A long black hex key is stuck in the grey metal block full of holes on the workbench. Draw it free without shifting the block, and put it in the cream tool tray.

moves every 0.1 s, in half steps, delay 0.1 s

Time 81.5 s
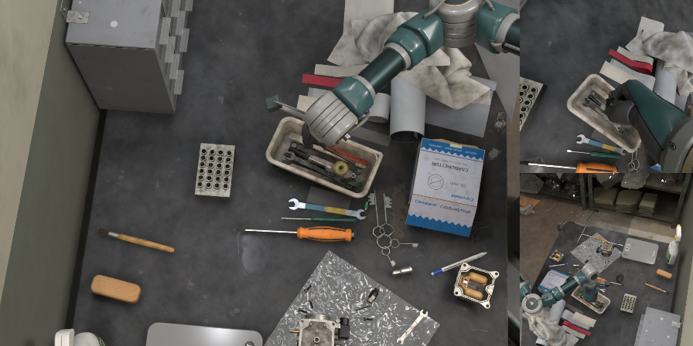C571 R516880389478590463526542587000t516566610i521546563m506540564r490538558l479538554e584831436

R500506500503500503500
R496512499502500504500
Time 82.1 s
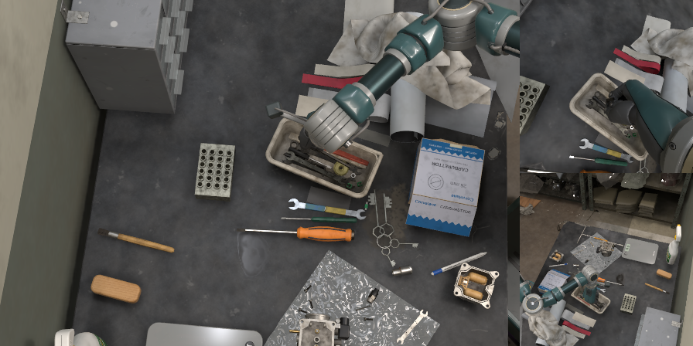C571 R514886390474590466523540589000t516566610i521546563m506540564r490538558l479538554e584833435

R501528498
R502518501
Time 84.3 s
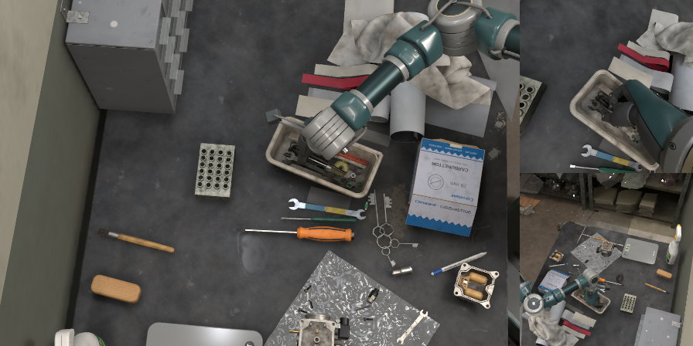C571 R513892390473590466523540589000t516548621i521542564m505540564r490538558l479538554e585836434

hold
hold
R503480500
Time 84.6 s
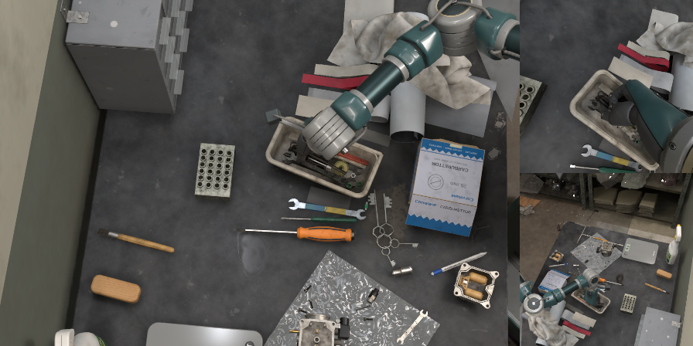C571 R513892390473590466523540589000t517550621i521542564m505540564r490538558l479538554e585836434

R503460500
R503436500
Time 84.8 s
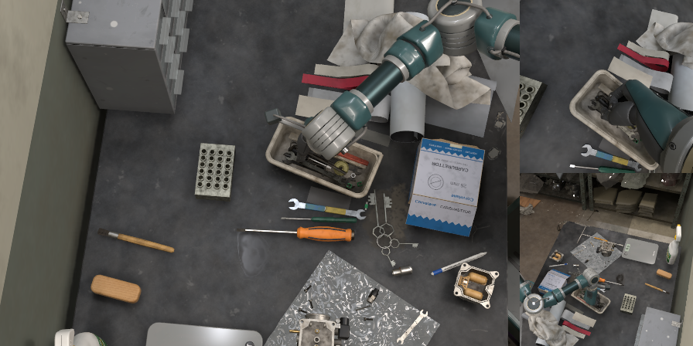C571 R513891390473590466523540589000t517550621i521542564m505540564r490538558l479538554e585835434

R503422500
R504420498502498501500e490460510
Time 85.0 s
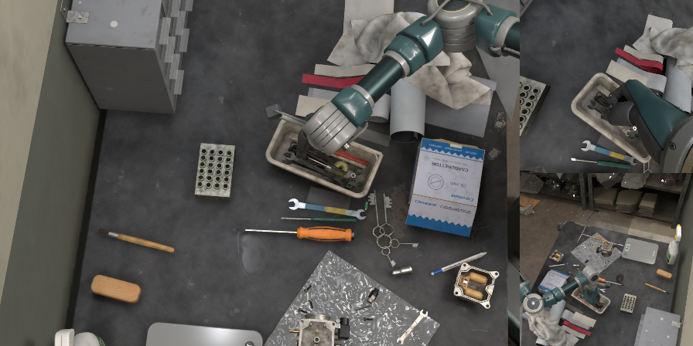C571 R513884390473590466523540589000t517550621i521542564m505540564r490538558l479538554e584832435

R503432500e489462507
R503458500500500500500
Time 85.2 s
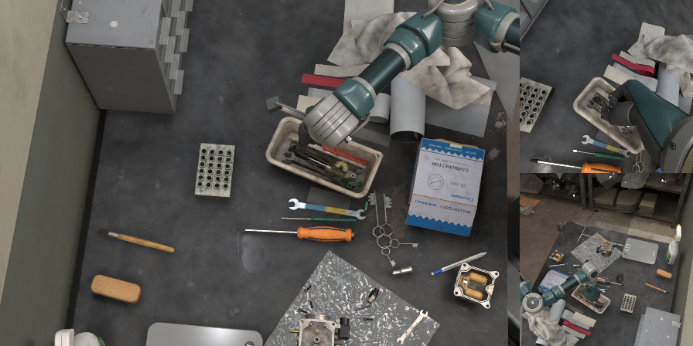C571 R513876389473590466522540589000t517550621i521542564m505540564r490538558l479538554e583828436

hold
hold
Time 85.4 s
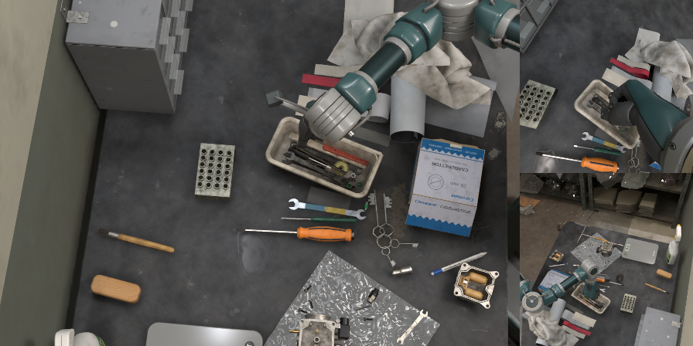C571 R513871389473590466522540589000t517550621i521542564m505540564r490538558l479538554e582825436

hold
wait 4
R514474501t497473504i499494525m500500533r499498533l502498526e500472513
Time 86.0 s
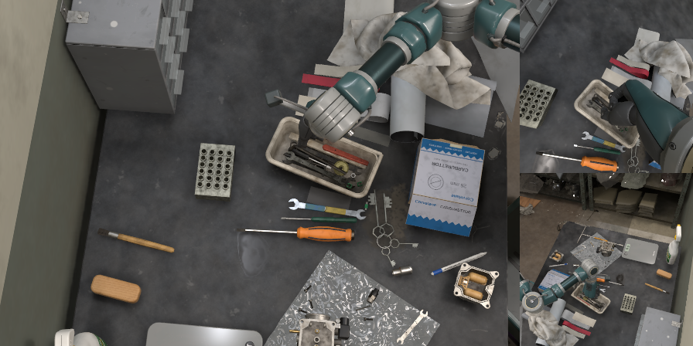C571 R513871389473590466523540589000t517550621i521542564m505540564r490538558l479538554e582825436

R527452501t497469504i500513553m499530559r496535563l497521551e502452522
R537448502500500500500t497468502i502537555m499540552r497541554l491544550
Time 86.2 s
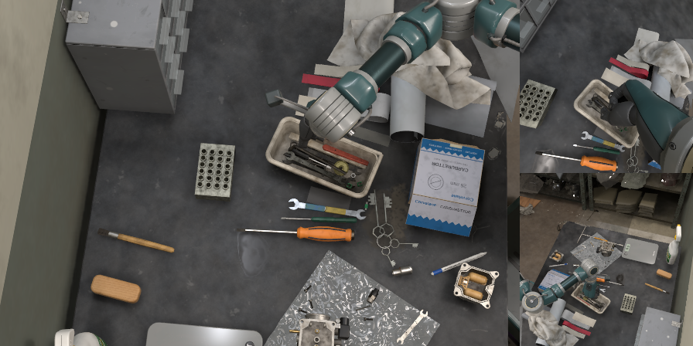C571 R514869389473590466523540589000t517544622i520538569m505537572r490534566l480535561e582823437

R540462499t500477500i501545533m499545525r498547526l494548527
R527480498t501480500i500538510m500525506r500524504l499533504
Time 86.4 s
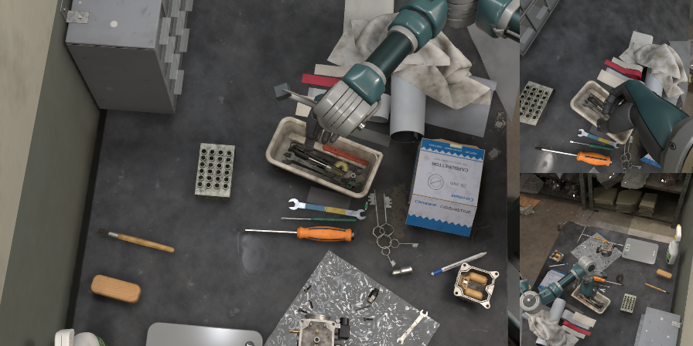C571 R517863390473590466523540589022t514521625i521553615m504562620r488562617l474556605e583818440

R511492499t501485500i499523502m500519501r500519501l501518497
Rr500512500l500512496
